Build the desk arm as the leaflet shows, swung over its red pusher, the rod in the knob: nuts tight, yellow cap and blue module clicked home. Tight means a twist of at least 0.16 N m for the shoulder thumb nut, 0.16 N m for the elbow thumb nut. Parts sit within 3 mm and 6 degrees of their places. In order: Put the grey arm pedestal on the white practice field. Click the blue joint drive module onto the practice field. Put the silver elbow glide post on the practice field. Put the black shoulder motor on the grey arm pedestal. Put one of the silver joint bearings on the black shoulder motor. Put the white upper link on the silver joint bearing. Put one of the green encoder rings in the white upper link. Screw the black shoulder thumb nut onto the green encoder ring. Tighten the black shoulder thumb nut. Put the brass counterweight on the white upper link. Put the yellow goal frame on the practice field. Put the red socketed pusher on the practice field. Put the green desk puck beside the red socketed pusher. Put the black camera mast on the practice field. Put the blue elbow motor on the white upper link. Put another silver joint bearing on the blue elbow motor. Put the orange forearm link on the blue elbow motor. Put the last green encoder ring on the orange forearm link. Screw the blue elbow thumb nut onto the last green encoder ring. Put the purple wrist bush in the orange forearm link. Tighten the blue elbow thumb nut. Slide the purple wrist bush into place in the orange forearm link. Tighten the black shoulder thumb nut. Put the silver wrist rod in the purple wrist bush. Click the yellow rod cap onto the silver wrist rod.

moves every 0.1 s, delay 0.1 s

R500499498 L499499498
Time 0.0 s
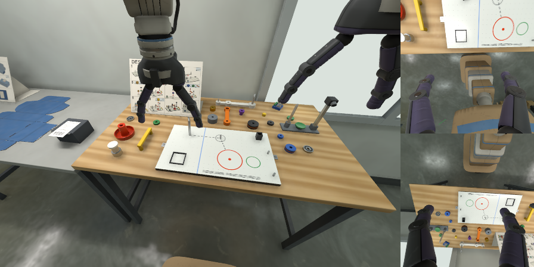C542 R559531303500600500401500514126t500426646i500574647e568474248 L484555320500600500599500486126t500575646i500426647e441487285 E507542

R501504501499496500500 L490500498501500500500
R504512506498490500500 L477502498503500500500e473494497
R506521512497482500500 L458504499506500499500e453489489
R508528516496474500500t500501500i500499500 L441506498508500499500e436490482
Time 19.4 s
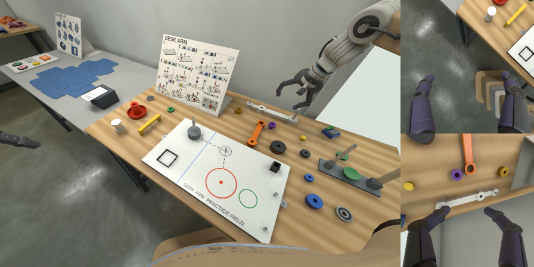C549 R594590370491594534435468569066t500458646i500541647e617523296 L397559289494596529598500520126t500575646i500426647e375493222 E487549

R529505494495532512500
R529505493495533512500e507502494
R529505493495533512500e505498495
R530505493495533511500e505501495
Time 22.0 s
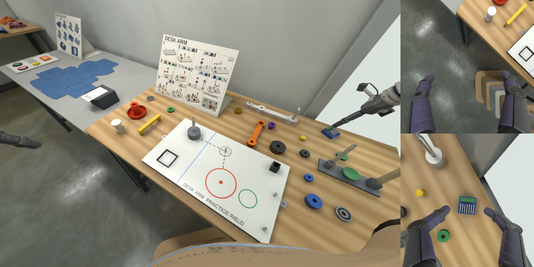C549 R648604352487595527591500541066t500458646i500541647e624531290 L397560290494596529598500520126t500575646i500426647e375493222 E487549

hold
hold
R498509499499503500500
R498520500499505500500
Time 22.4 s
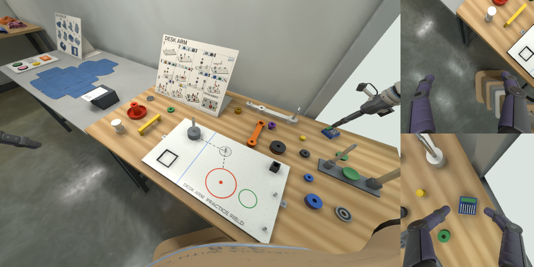C549 R648604352488595527591500541066t500458646i500541647e625531290 L397560290494596529598500520126t500575646i500426647e375493222 E487549

R498526500500505500500
R499525499501504499500
R499520498
R499513498
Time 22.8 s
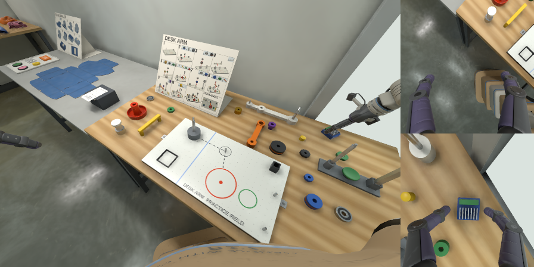C549 R648617352490596527594500535066t500458646i500541647e627537288 L397560290494596529598500520126t500575646i500426647e375493222 E487549

R499506499
hold
R499498499500500500500
R499498498t500505500i500495500
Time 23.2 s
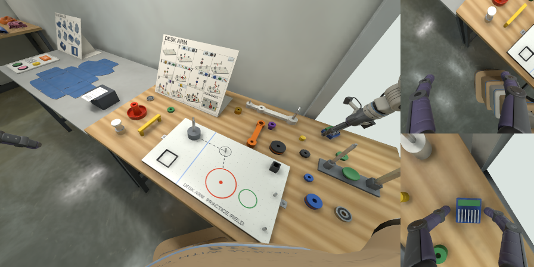C549 R648619352490596528594500535066t500458646i500541647e627539288 L397560290494596529598500520126t500575646i500426647e375493222 E487549

hold
Rt500505500i500495500
Rt500505500i500495500
Rt500505500i500495500
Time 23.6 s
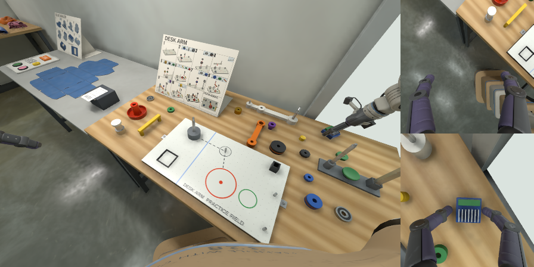C549 R648619352490596527594500535056t500463646i500536647e627539288 L397560290494596529598500520126t500575646i500426647e375493222 E487549

Rt500505500i500495500
Rt500505500i500495500
Rt500505500i500495500
Rt500503500i500495499
Rt500509498i500484496
